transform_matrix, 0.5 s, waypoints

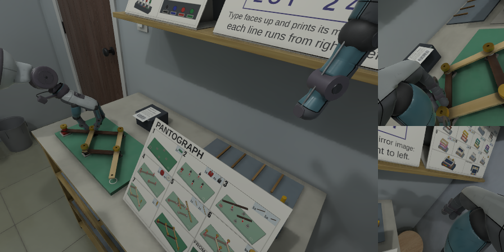R 590 -99 522, 0 -1 -100, 87 -50 0, 119, tips 21 -14 152, 30 130 154, 6 130 155. L 411 691 69, 0 0 -100, -98 22 0, 17, tips 22 -40 152, 34 -77 154, 9 -77 154. Base. Camera 334 -136 609, 48 66 -58, 83 -56 6
right matrix: 0.500 0.866 -0.003 0.590 0.866 -0.500 -0.007 -0.099 -0.008 0.001 -1.000 0.522; gripper: 0.119; thumb: 0.021 -0.014 0.152; index: 0.030 0.130 0.154; middle: 0.006 0.130 0.155
left matrix: -0.220 -0.975 0.000 0.411 -0.975 0.220 0.002 0.691 -0.002 0.000 -1.000 0.069; gripper: 0.017; thumb: 0.022 -0.040 0.152; index: 0.034 -0.077 0.154; middle: 0.009 -0.077 0.154
base: 0.000 0.000 0.000

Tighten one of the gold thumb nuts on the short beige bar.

right matrix: 0.489 0.872 0.001 0.590 0.872 -0.489 -0.008 -0.098 -0.007 0.005 -1.000 0.523
left matrix: -0.773 -0.635 -0.004 0.411 -0.635 0.773 0.000 0.691 0.003 0.003 -1.000 0.069; gripper: 0.002; thumb: 0.023 -0.050 0.150; index: 0.033 -0.070 0.152; middle: 0.009 -0.071 0.152
